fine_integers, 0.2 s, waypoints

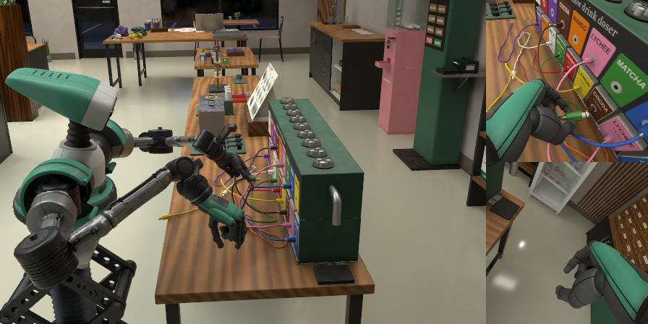R 475 -328 264, 1 0 -100, 99 -17 1, 14, tips 15 27 124, 15 67 125, 7 43 74, -10 40 66, -21 39 59. L 554 225 199, 62 -27 -74, -18 -96 20, 3, tips 14 -34 123, 16 -59 124, 7 -44 63, -10 -42 56, -22 -42 51. Base. Camera 469 -1383 875, 4 93 -36, 100 -5 -2
47481,-32827,26371,23975,20148,96,1356,1531,2657,12425,1479,6710,12504,656,4317,7370,-1025,4031,6583,-2102,3943,5949,55403,22511,19928,27058,-1502,9894,307,1429,-3353,12280,1585,-5875,12441,680,-4445,6259,-1046,-4236,5615,-2206,-4207,5074,0,0,0

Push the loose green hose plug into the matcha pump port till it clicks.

47489,-32838,26333,23978,20158,106,1356,1510,2616,12415,1461,6664,12499,648,4284,7332,-1032,4018,6572,-2065,3949,5962,59282,24200,20390,27355,950,10533,0,1793,-5951,11179,2077,-3290,11186,675,-4446,6250,-1020,-4211,5638,-2165,-4209,5055,-4,-1,4
